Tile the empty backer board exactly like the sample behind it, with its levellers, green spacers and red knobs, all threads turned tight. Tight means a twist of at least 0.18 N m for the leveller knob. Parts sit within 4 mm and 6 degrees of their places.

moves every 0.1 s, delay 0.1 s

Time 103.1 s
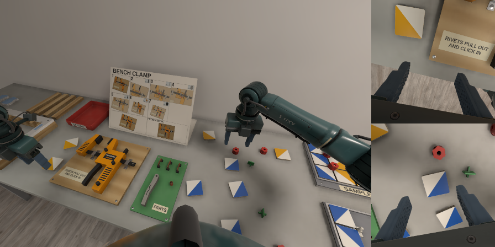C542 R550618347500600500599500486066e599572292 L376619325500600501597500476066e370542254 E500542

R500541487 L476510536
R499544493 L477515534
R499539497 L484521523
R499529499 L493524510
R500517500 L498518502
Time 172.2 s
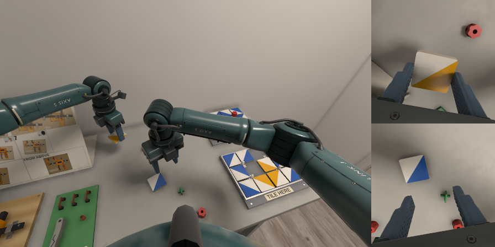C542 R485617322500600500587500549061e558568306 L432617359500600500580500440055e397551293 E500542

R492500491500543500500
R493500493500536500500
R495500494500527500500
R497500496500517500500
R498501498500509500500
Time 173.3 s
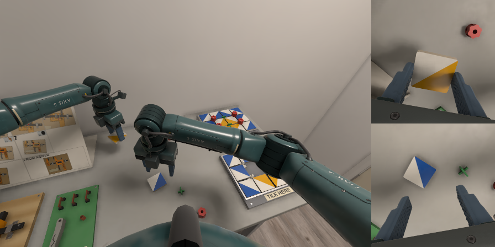C542 R481618318500600500598500483066e554575303 L432617359500600501580500440055e397551293 E500542

R486524510501468500500
R488526509501465500500
R493529505500465500500
R497532502500467501500
R500530500500479501500
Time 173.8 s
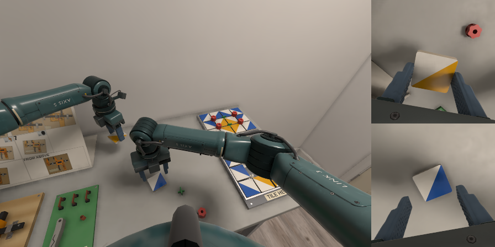C542 R475633322501600500590500543066e547574303 L432617359500600501580500440055e397551293 E500542

R500526500500491500500
R500517500
R500508500
R500503500
hold
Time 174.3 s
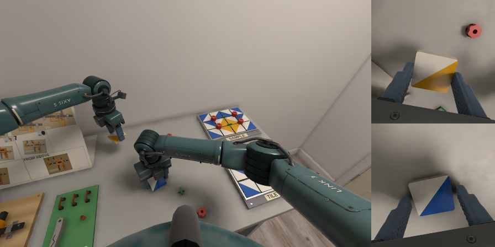C542 R475643322500600500583500555066e546577301 L432617359500600501580500440055e397551293 E500542

hold
R500500500501500500460
R500500500501500500460
R500500500500500500460 L500499500499500500500
R500500500500500500460
R500500500500500500490
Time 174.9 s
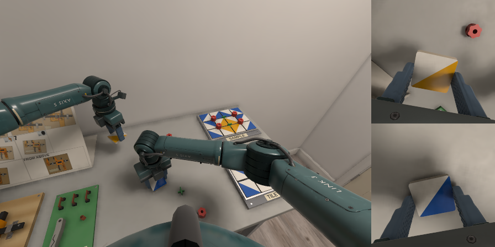C542 R475643322500600501583500555055e546577301 L432617359500600500580500440055e397551294 E500542

R500497500500500500490 L500500500
R500480499500500500490
R501461499
R504449501500503500500
R511449502499507500500e512484509 L503500498500498500500
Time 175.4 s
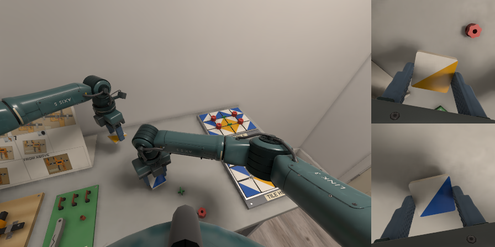C542 R475634322500600501583500555055e548574303 L432617359500600500580500440055e397551294 E500542

R528464505499518500500 L518500493500488500500
R546482508500529500500 L535499487500477500500
R556493511500535500500 L547499483500470500500
R558499511499537500500 L551500481500466500500
R557501511499537500500 L551500480500465500500
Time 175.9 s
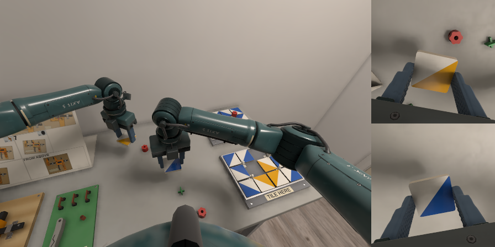C542 R497617326499600501599500510055e571571304 L448617353500600500596500473055e401552296 E500542

R555500512499537500500 L552500479500465500500
R546500521500539500500 L551499480500465500500
R535500533500541500500 L550499481500466500500
R517500546499540500500 L540500485500472500500
R501499553500537500500 L528500489500480500500
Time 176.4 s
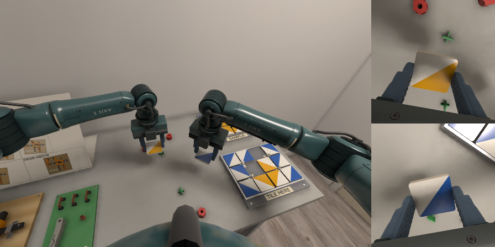C542 R520617337499600501584501445055e585573299 L474617343500600500595500532055e412555302 E500542

R494499545500528499500 L514500494500490499500
R495499532501520500500 L504500498500497499500
R497499516501510500500
R498499505
hold
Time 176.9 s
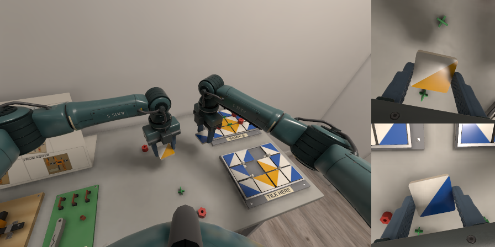C542 R521617357500600500549500413055e574569304 L482617340500600500587500549055e416556303 E500542

R499500500500500500500
hold
B501496496
R500500499 B502489489
B503482481
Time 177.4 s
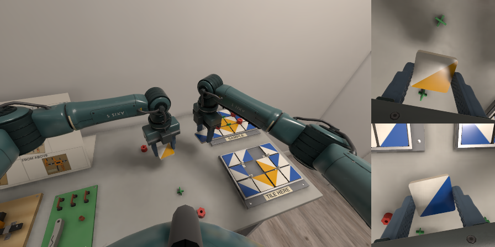C542 R520617357500600500549500413055e573569305 L482617340501600500587499549055e416556303 E500542

L502499500500500501500 B504476475
B505471471
B506468468
B506468467
B505469468
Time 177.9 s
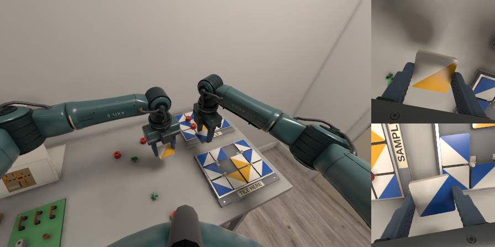C542 R520617357500600500549500413055e570569305 L482617340500600500587500549055e413556302 E500542

L500500500 B504473472
B504477476
B503484483
B502491490
hold
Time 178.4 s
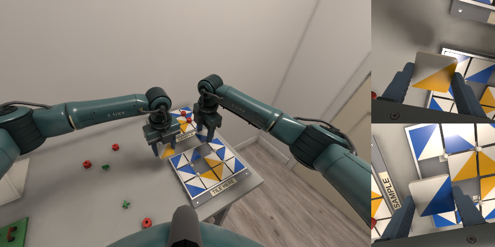C542 R520617357500600500549500413055e572569304 L481617340500600500587500549055e415556303 E500542

hold
R500515500 B500500500
R502529501
R503528501
R501521500
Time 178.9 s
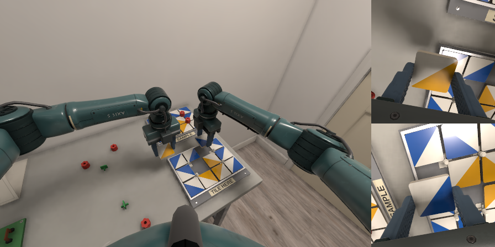C542 R521625357500600500549500413055e573571303 L482617340500600500587500549055e416556303 E500542

R500512500
R500507500
hold
hold
hold
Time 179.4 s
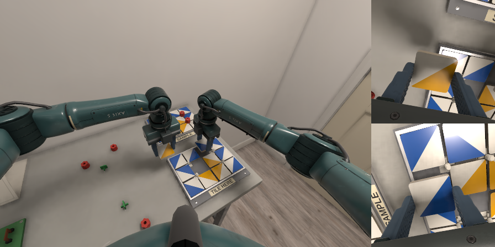C542 R521630357500600500549500413055e572574302 L482617340500600500587500549055e416556304 E500542

R501505501
R502511501
R501513500
R500512500
R499510500
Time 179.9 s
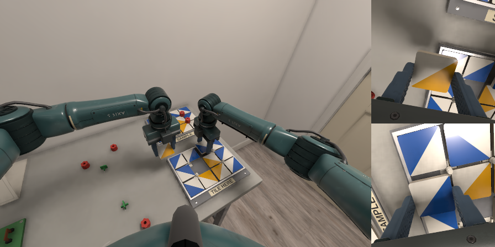C542 R521635357500600500549500413055e572575302 L482617340500600500587500549055e416556304 E500542

R499507499
R500505499
R500503500
hold
R500500500
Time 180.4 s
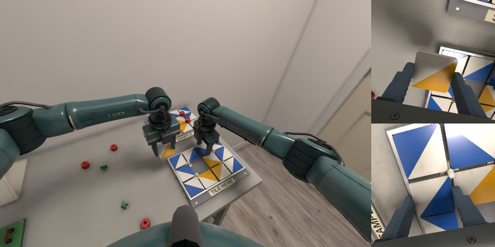C542 R521638357500600500549500413055e571576301 L482617340500600500587500549055e416556304 E500542

hold
hold
R500500501500500500511
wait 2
R500497499
R500483499
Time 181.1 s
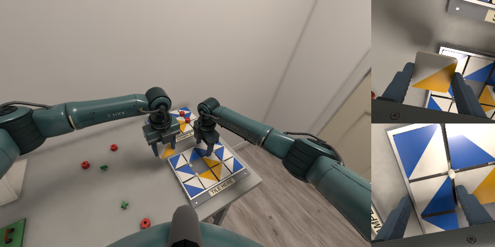C542 R521638357500600500549500413066e571576301 L482617340500600500587500549055e416556304 E500542

R501467500
R505459500
R512458500 L503500500
R526470501 L518501498
R540486502 L534503496
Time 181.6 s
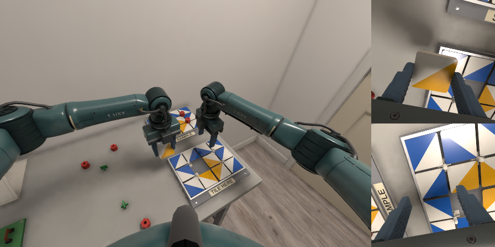C542 R524621357500600500549500413066e576570303 L482617340500600500587500549055e417556304 E500542

R548495503 L544504495
R547499502 L548505495
R538501501 L548507494
R527500501 L545511494
R514500501 L530518496
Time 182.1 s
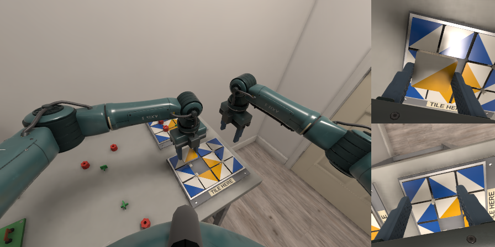C542 R547617358500600500549500413066e591568298 L505620337500600500587500549055e437559308 E500542

L512522499
L503517500
R500500500 L500509500
hold
hold
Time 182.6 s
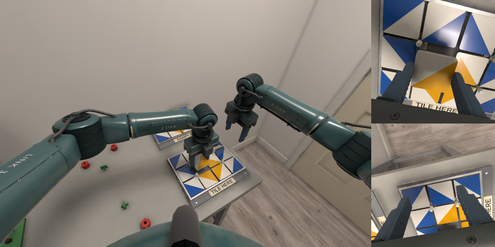C542 R550617359500600500549500413066e594568297 L514629337500600500587500549055e446563307 E500542

hold
L500506501500499500500
L501512502
L501513501
L500512500
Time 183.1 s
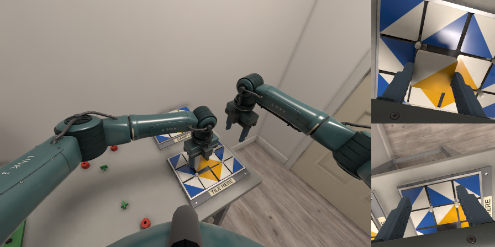C542 R551617359500600500549500413066e594567297 L514632337500600500587500550055e447565307 E500542

L500509500
L500507500
L500505500
L500504500
hold
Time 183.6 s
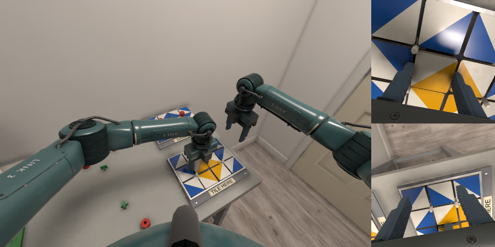C542 R551617359500600500549500413066e594567297 L514636337500600500587500550055e447567306 E500542

hold
hold
R500501500 L500499500500500500511
hold
R500501500 L500500500
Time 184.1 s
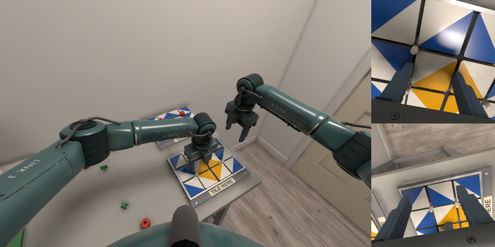C542 R551617359500600500549500413066e594568297 L514637337500600500587500550062e448567306 E500542

L500497500
L500481500
L498464500
L489457495
L478460490
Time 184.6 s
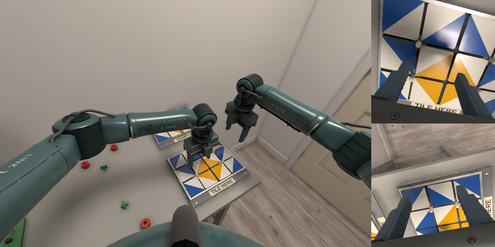C542 R550617359500600500549500413066e593568297 L512624336500600501587500550066e443561308 E500542

L465476484
L454491479499500500500
L449499477
L449501477
L449501477
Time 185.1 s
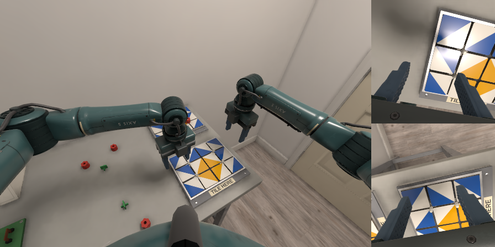C542 R551617359500600500549500413066e594568297 L488617325500600500587500550066e416558303 E500542

L449501476
L448502475
L449502476
L450501477e456491464
L451500477e459488461
